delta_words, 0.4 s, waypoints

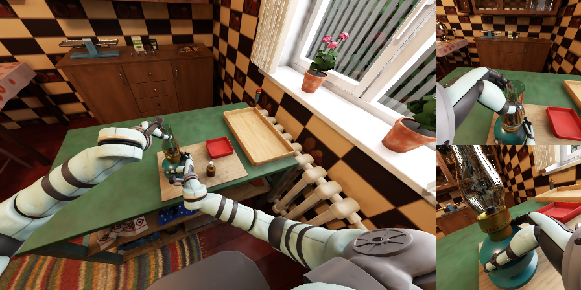R -154 518 360, -80 41 44, 44 -10 89, 81, tips 17 -13 102, 18 89 104, 6 94 104. L -161 345 360, 50 70 52, 72 0 -69, 34, tips 13 -14 104, 18 -61 105, 4 -60 106. Base. Camera 1327, 4 74 67, 100 -5 0

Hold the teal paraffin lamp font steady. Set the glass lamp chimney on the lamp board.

R down 4 tipaway 0 close 3t490506501i500500500m495489502 L up 10 tipaway 0 close 18t501482496i500510497m500506499 B500500500
